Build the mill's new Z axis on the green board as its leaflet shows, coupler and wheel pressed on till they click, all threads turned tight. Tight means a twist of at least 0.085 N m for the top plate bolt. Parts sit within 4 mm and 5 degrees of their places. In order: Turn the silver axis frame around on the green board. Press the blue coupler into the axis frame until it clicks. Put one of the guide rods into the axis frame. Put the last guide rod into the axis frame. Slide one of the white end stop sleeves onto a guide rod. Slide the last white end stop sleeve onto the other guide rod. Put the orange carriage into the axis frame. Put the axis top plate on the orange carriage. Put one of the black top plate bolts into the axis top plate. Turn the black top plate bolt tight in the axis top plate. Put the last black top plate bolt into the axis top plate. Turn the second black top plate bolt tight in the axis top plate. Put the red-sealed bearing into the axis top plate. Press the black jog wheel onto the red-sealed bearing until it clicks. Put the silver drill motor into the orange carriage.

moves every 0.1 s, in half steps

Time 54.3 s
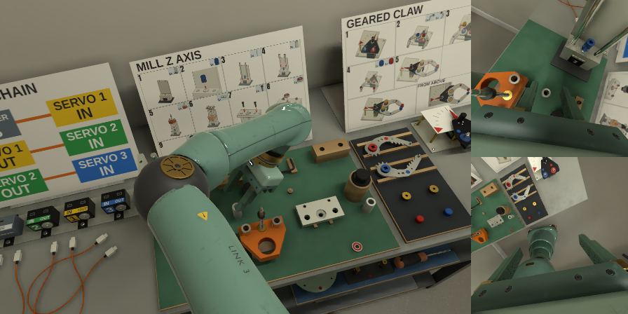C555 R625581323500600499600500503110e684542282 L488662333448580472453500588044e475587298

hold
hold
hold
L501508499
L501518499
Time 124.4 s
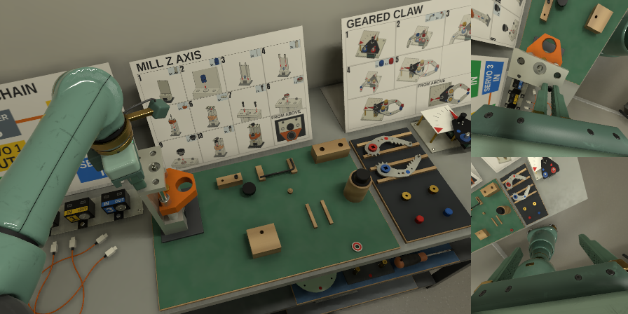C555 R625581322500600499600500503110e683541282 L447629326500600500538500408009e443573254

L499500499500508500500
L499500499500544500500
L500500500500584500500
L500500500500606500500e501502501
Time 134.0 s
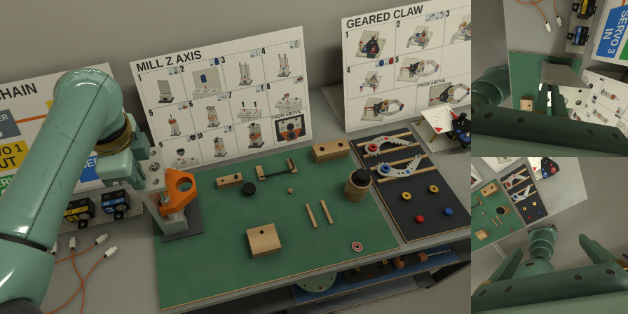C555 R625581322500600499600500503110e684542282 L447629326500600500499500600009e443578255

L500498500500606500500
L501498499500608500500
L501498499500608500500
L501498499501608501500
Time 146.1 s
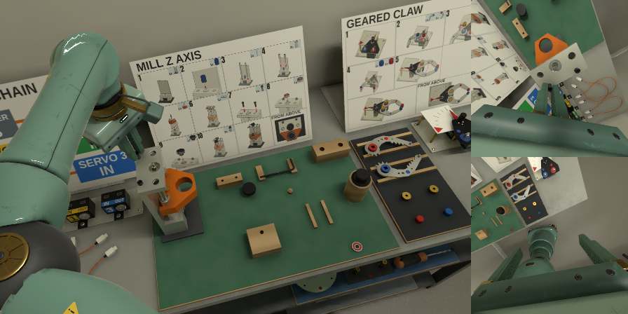C555 R625581322500600499600500503110e684542282 L444626341500600501446500416009e450569269

L501510499
L500508500
L500504500
hold
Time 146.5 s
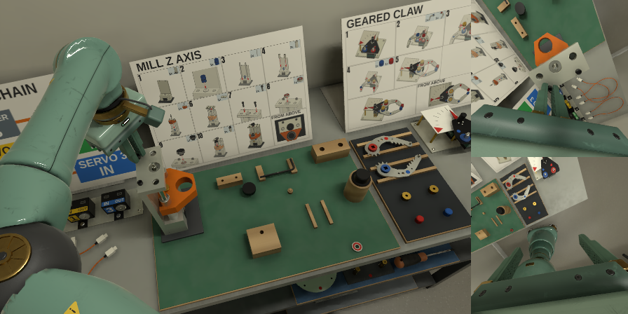C555 R625581322500600499600500503110e684542282 L444628341500600501446500416009e450570269

hold
L501500499500542500500
L501500499500586500500
L501500499500608500500
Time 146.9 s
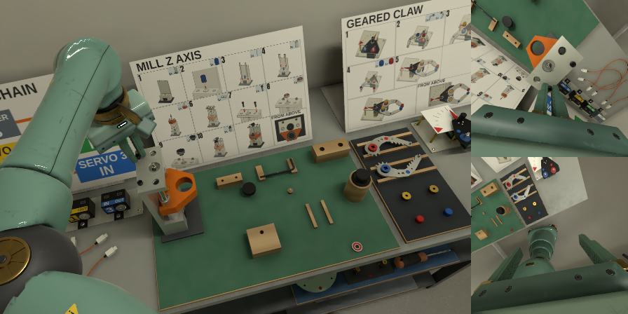C555 R625581323500600499600500503110e684542282 L444628341500600501418500442009e449571269

L500500497501610501500e496508499
L500500497501610501500
L500500497500608503500
L500500497499608501500
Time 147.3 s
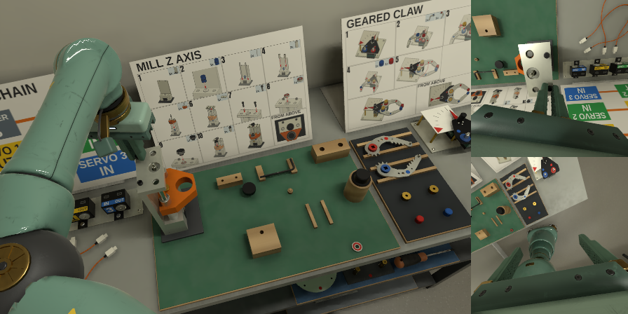C555 R625581323500600499600500503110e684542282 L444628341500600501400500508009e449573268

L499500499500610503500
L499500499500610503500
L499500499500608503500e500504503
L499500499501608501500
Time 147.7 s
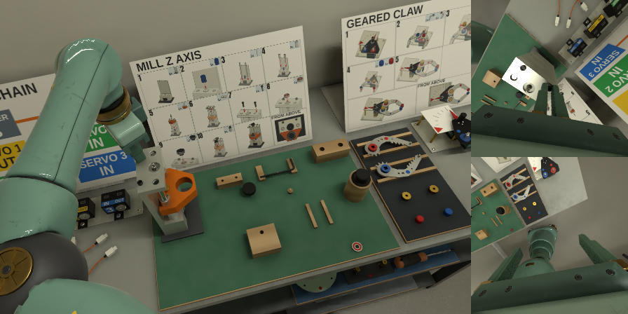C555 R626581322500600499600500503110e684542282 L444628341500600501444500583009e449575269

L499500499501610501500
L499500499500610503500
L497500500500608503500
L497500500501608501500
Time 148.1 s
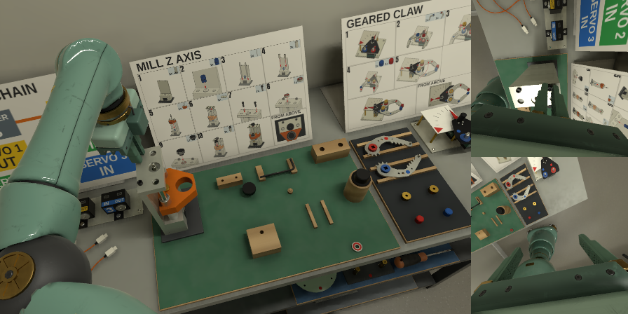C555 R626581322500600499600500503110e684542282 L444628341500600500519500598009e449577269

L497500500501610501500
L497500500501610501500e499504496
L497500500501608501500
L499500501501608501500
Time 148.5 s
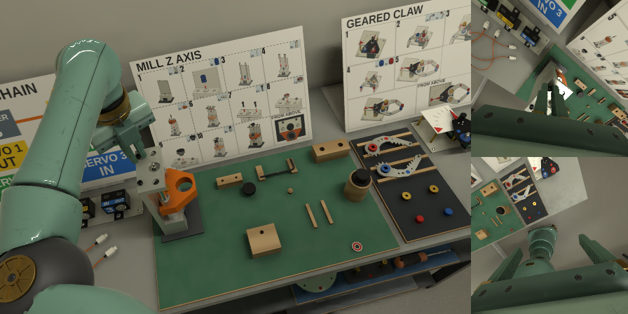C555 R626581322500600499600500503110e684542282 L444628341500600500583500555009e449579269

L499500501501608501500
L499500501501610501500
L499500501501606501500
L499500501501580501500
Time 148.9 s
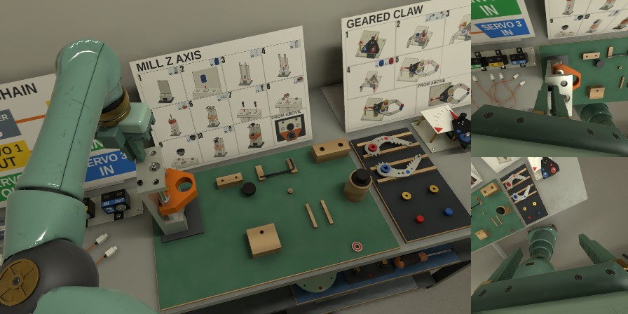C555 R625581322500600499600500503110e684542282 L444628341500600500598500483009e449582269

L499500501503552500500e499498499
L500500500503526500500
hold
hold
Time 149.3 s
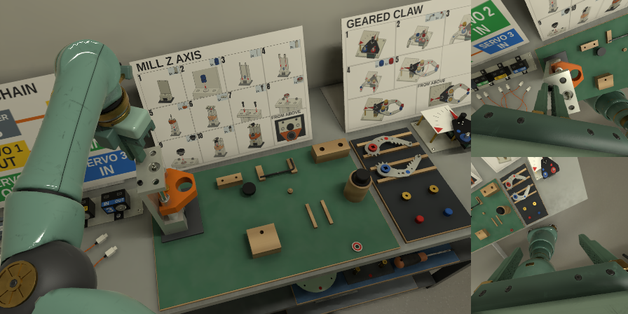C555 R625581322500600499600500503110e684542282 L444628341500600501594500466009e448581269

hold
L501500501500500500510
hold
L500500500
